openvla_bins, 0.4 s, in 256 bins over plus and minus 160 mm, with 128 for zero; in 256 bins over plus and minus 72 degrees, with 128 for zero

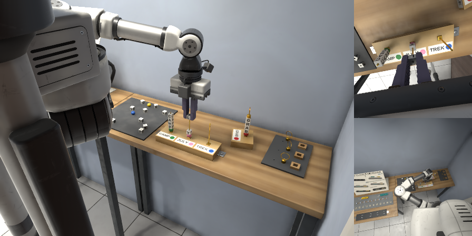R 39 -10 807, 1 86 51, 86 25 -44, 13. Base. Camera 1323, -1 -85 -52

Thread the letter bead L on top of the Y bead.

128 148 140 128 128 128 0 128 128 128
